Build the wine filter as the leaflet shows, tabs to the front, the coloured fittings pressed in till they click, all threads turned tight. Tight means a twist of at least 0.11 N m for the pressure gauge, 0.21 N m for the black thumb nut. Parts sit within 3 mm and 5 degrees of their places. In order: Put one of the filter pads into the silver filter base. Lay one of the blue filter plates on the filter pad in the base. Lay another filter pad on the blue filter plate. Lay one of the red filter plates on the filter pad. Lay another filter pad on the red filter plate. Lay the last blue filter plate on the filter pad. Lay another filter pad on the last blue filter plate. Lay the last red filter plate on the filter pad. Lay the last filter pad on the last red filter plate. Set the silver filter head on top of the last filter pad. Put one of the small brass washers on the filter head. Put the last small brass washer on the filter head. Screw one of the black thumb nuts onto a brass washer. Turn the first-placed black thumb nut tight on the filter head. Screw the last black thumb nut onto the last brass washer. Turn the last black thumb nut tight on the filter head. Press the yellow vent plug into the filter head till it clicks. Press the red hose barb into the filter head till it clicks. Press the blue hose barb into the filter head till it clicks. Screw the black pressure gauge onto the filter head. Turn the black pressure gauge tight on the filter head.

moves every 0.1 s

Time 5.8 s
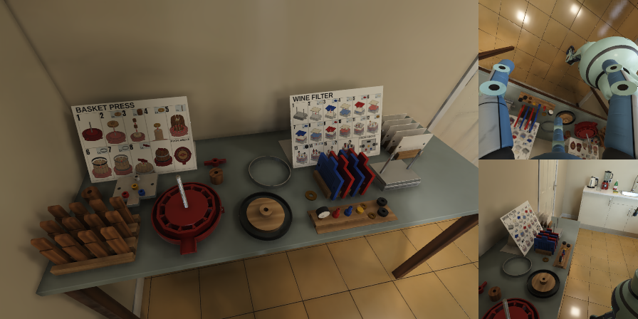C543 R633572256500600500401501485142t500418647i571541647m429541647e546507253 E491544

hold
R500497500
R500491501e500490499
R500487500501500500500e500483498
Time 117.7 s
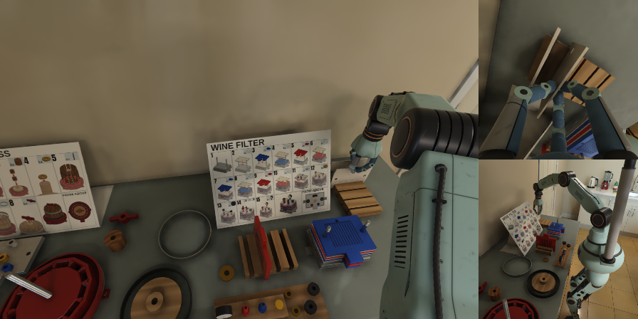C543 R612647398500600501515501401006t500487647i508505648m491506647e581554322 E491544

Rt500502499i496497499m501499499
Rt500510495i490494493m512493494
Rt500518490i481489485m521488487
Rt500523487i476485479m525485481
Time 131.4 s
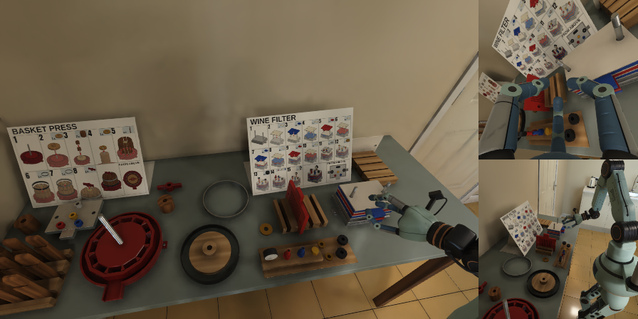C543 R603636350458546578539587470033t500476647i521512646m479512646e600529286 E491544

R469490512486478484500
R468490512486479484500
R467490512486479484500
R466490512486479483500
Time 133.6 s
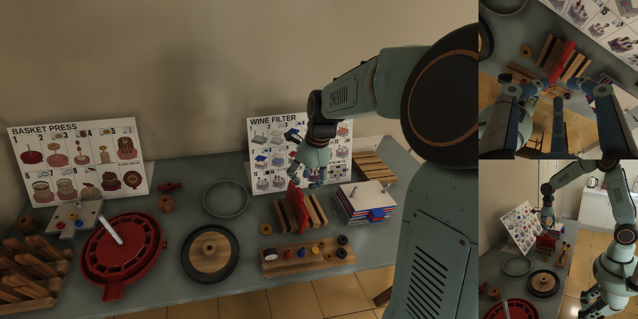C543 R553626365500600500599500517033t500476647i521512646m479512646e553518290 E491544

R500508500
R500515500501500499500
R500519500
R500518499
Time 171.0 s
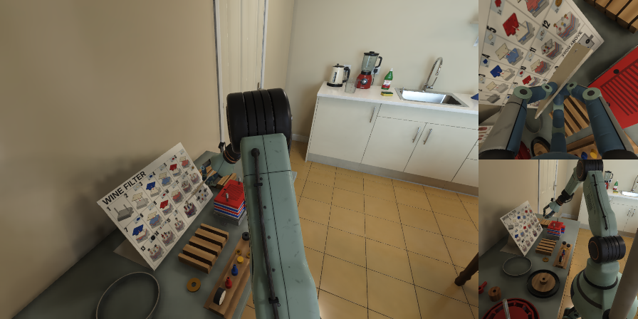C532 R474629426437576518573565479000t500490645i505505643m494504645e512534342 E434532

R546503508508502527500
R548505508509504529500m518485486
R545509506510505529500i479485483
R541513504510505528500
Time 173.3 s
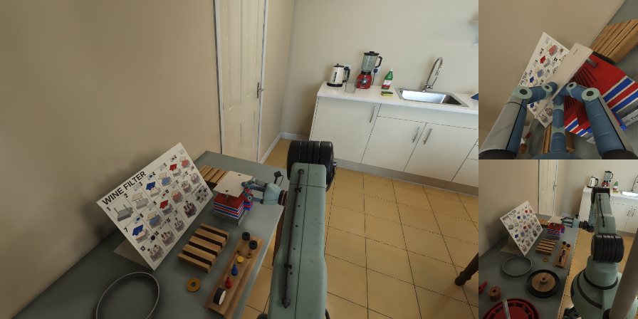C532 R508642430409499540501600505000t500490645i505505644m494504645e545569363 E434532

R500504500501499500500
R500505500
R500506500
R500505500500500499500
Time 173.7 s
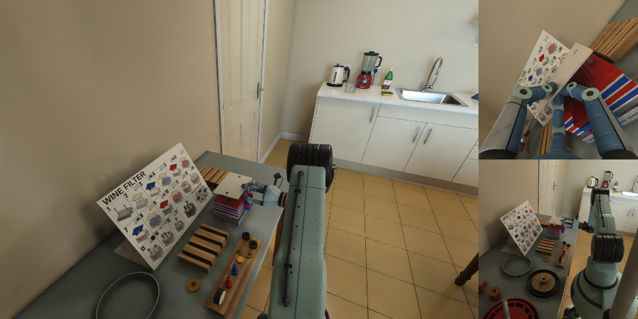C532 R508644430408498540501600506000t500490645i505505644m494504645e545571364 E434532

R500505500
R500504500499500497500
R500503500498500495500
R500502500497500493500
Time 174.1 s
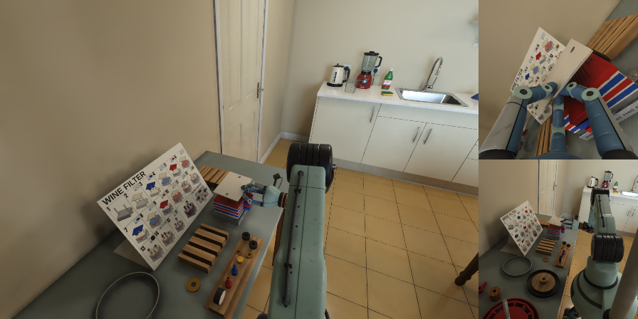C532 R508646430408503540505600504000t500490645i505505644m494504646e545570364 E434532

R499502500496500492500
R499502500496500493500
R500501500497500493500
R500501500498500495500
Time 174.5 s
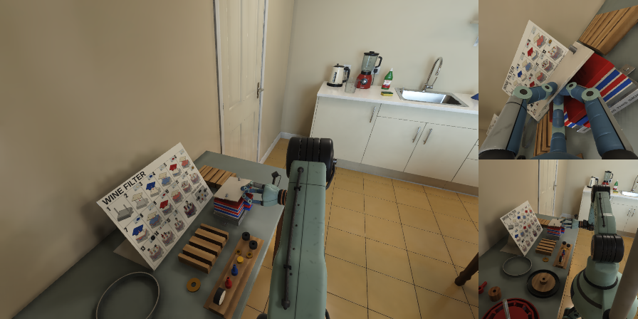C532 R508647430409515539516599499000t500490645i504505644m494504645e544565362 E434532

R500500500499500497500i478486482m519486486
hold
Ri480486483
hold
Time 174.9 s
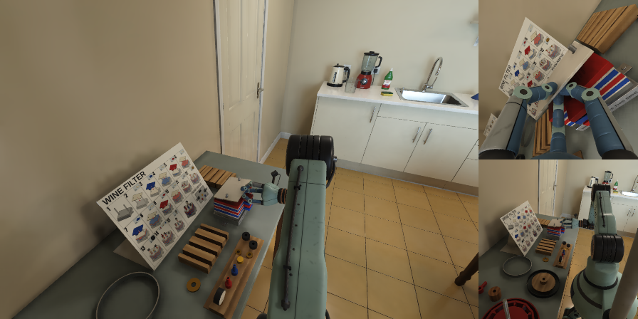C532 R508647430410517539518598498000t500490645i505505644m494504646e543564362 E434532

hold
hold
R500501501
R499501502
hold
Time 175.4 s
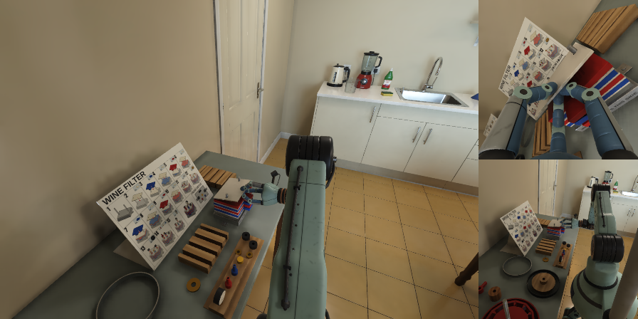C532 R508648430410518539518598498000t500490645i504505644m494504646e543564362 E434532

Rm524485480
hold
hold
Rt500512494i488492492m514491491
Rt500501499i499499499m501499499
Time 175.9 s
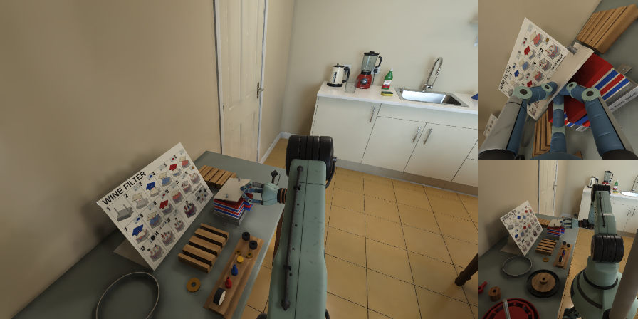C532 R508648430410518539518598498000t500490646i505505644m494504646e543564362 E434532

Rt500498500i501501500m498501500
Rt500496500i503502500m497502500
Rt500495500i505502500m493503500
Rt500494500i507502501m494503500
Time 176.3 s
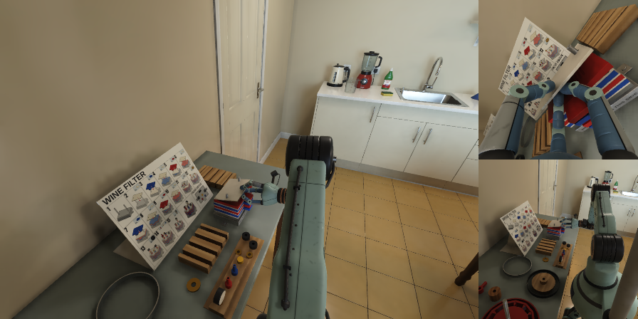C532 R508648430410518539518598498010t500485646i509507644m489507646e543564362 E434532

Rt500497501i506502502m495502501
Ri505501502
Rm498501500
Rm499501500
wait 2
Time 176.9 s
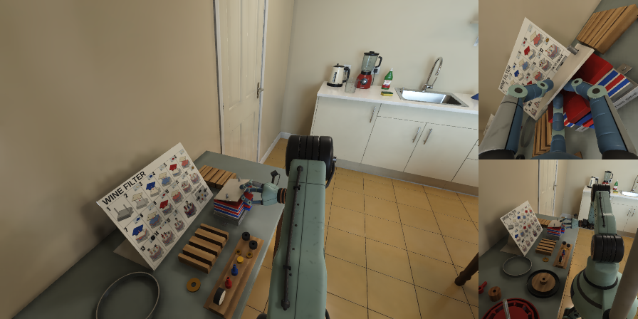C532 R508648430410518539518598498018t500483647i514509646m486508646e543564362 E434532

R503500499m499501501
R506500497
R511499495m499500500
R515497493t500495500i505503500m495502500
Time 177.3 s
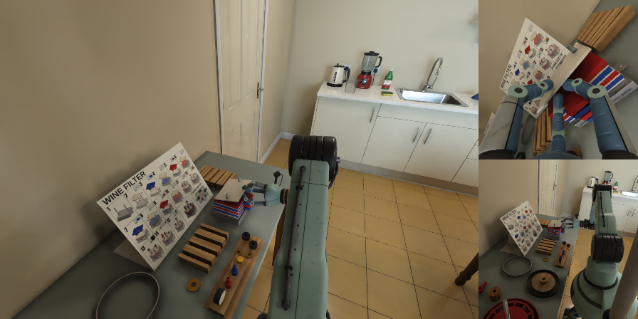C532 R511647429410518539518598498019t500482647i515509647m485509647e545564361 E434532

R518494492t500483500i516509500m485508500
R518490491500499500500t500472500i525514500m476514500
R513488488500498498500t500465500i531518500m469518500
R505486484501497495500t500463500i534519500m466520500
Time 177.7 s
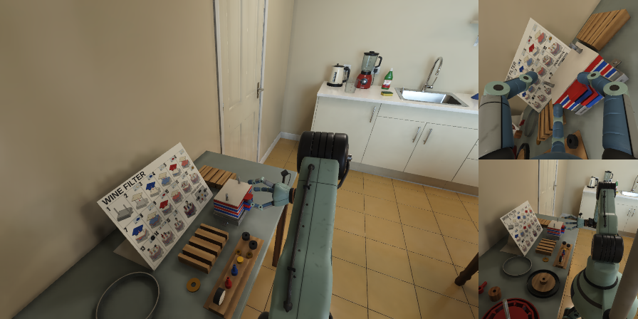C532 R518643424409519538521598499083t500449648i542524647m458524648e549560358 E434532

R495485477501496492500t500462499i533519500m466520499
R485485470501493488500t500475499i524514499
R474485462502490485500
R466486456502488483500
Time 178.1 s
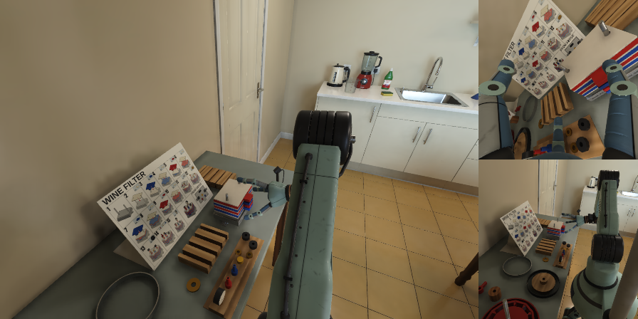C532 R510637410411536529538592505142t500418647i571541647m430541647e543545350 E434532

R460488453500486483500
R457491454499485483500
R456494456499485484500
R454497456499485485500
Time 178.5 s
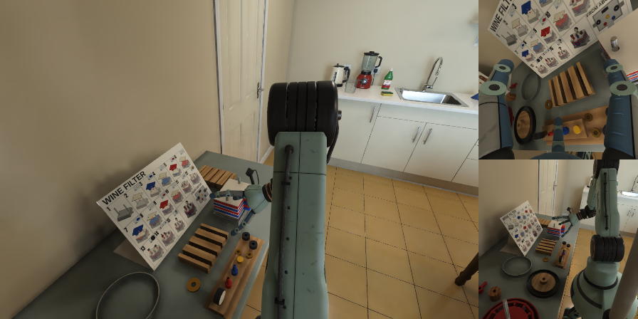C532 R492634389418557511558580515142t500418647i572541647m429541647e527529336 E434532

R452500456498485486500
R452501457497485487500
R453502457497484488500
R453503457497484488500
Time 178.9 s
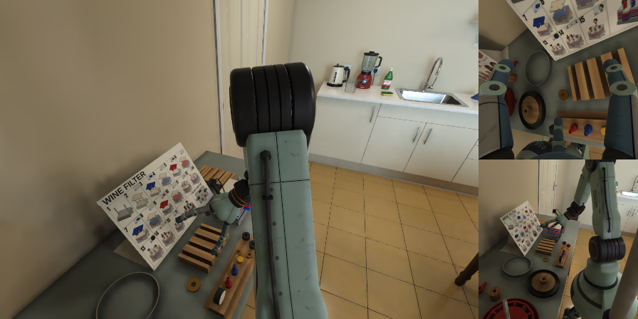C532 R471635370431572491568569526142t500418647i572541647m429541647e513521324 E434532

R454504457497485488500
R455504457498485489500
R454505456498485489500
R455505456498486489500
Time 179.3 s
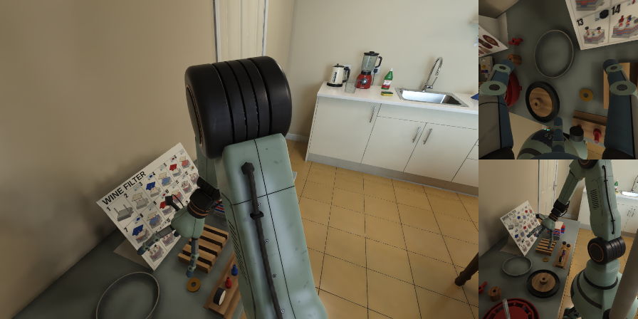C532 R451638350449582475572557540142t500418647i572541647m429541647e502518314 E434532

R455505455499486490500
R456505454499486491500
R457504454500486491500
R457504454501487491500
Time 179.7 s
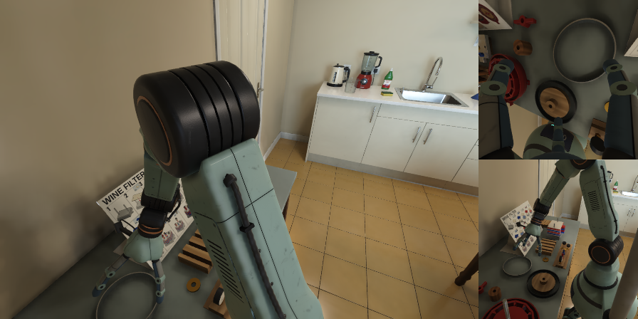C532 R432640330468589467569546555142t500418647i572541647m429541647e492519308 E434532

R457504453501488492500
R457505452501489493500
R458505451502489494500
R460504451503490494500
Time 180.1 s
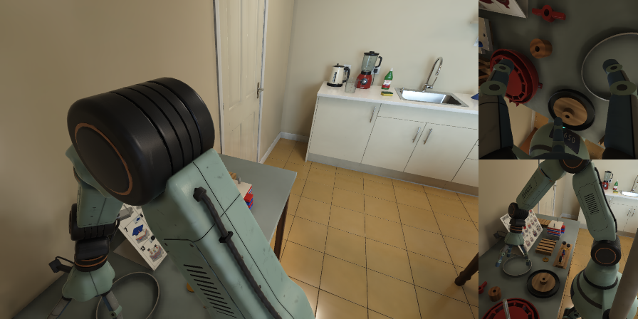C532 R414642308484593466564536568142t500418647i572541647m429541647e481522302 E434532

R461504450503491495500
R463505449504491496500
R464505449504492496500
R464505448504493496500
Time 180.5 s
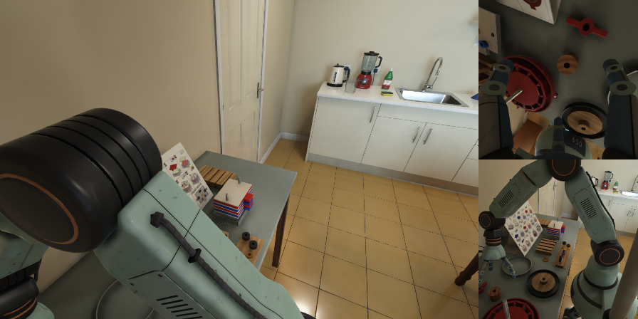C532 R398644286496595470556527578142t500418647i572541647m429541647e468527293 E434532

R465506446505493497500
R467507446506493498500
R469507445506494498500
R470507445506495499500
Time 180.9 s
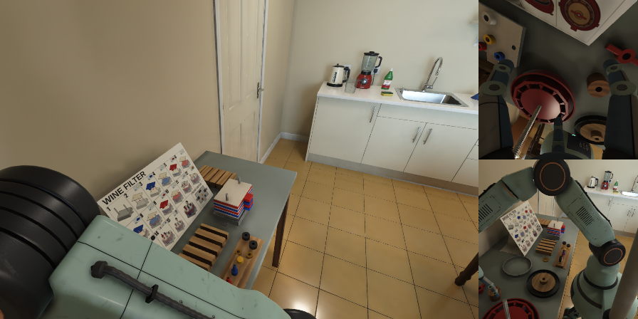C532 R384647261503598480549517585142t500418647i572541647m429541647e456536281 E434532

R471507443507495500500
R473507443507496500500
R476508442507497501500
R478508441507497502500
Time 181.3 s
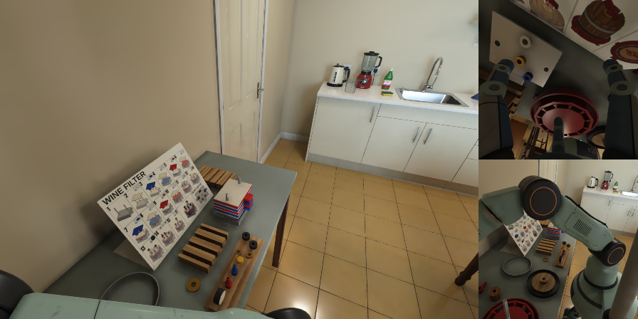C532 R373651236504600491544506590142t500418647i572541647m429541647e447548265 E434532

R482506447506497503500
R487505454506498503500
R491504465504499502500
R494503476503499502500
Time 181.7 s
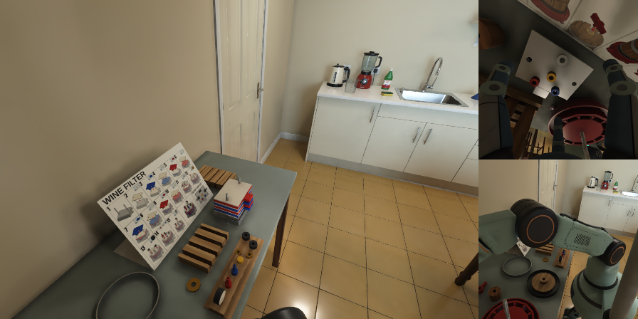C532 R368653218501600499541500591142t500418647i572541647m429541647e443560252 E434532

R497501488
R499501495
hold
hold
hold
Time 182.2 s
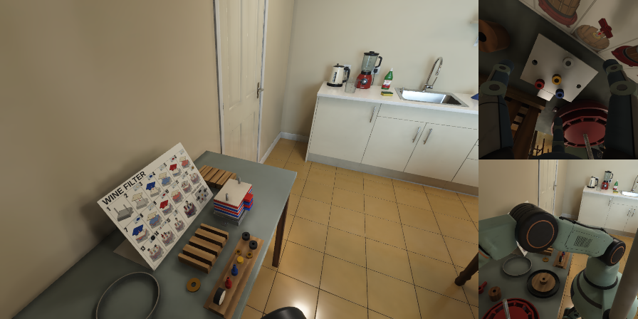C532 R367653216500600500541500591142t500418647i572541647m429541647e443562249 E434532

hold
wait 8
R500503499
R500508498500501500500
R499515497
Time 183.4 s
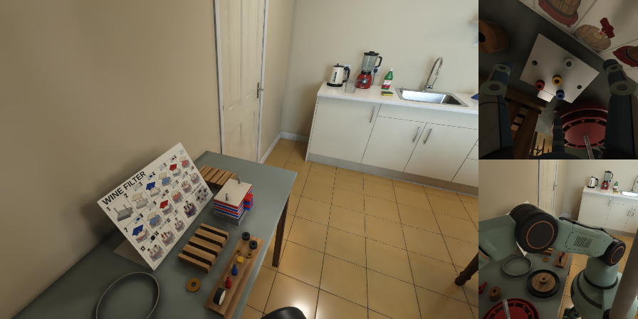C532 R367655216500600500542500591142t500418647i572541647m429541647e442563249 E434532

R499519497500501500500
R499518497
R499513498
R500513499
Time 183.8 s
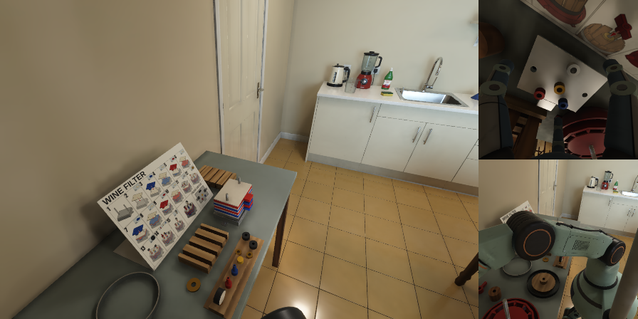C532 R367662214500600500542500591142t500418647i572541647m429541647e441567248 E434532

R500514500
R500513500
R500513500
R500509500
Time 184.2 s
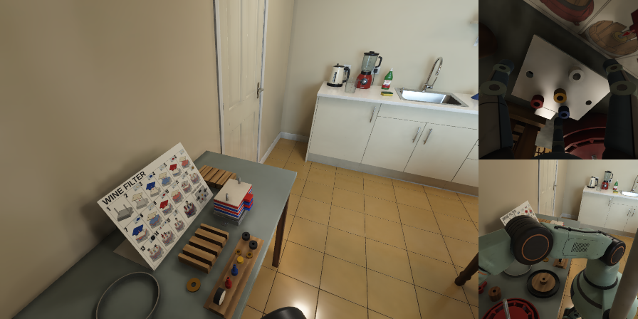C532 R367668214500600500542500591142t500418647i572541647m429541647e440570247 E434532

R500505500
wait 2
Rt500505500i495497500m504497500
hold
Rt500505500m504498500
Rt500503500i497498500m504498500
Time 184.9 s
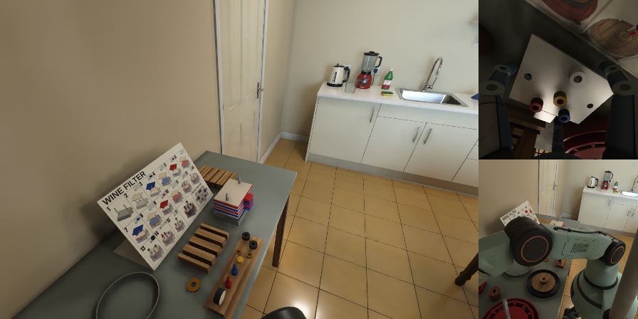C532 R367669214500600500542500591136t500424647i566538647m435538647e439570247 E434532

Rt500503500i496498500m504498500
Rt500503500m504498500
Rt500503500i497498500m504498500
Rt500503500i497498500m499500500
Rt500498500i497498500
Rt500506502i492495502m510494502
Rt500524502i471484501m532482501
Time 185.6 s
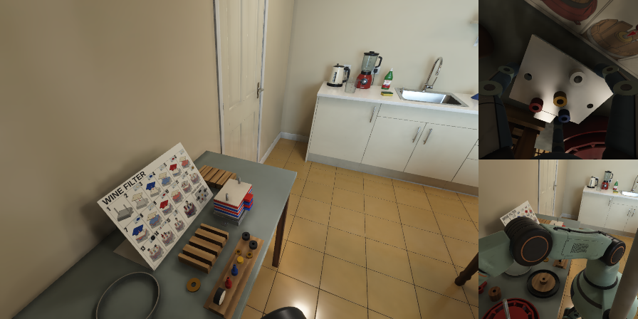C532 R367669214500600500542500591126t500427648i560534647m438535647e439570247 E434532

R500500500t500540500i451472494m551471494
Rt500544497i445469489m556468489
Ri446471489m556468489
hold
Ri446473489m557467488
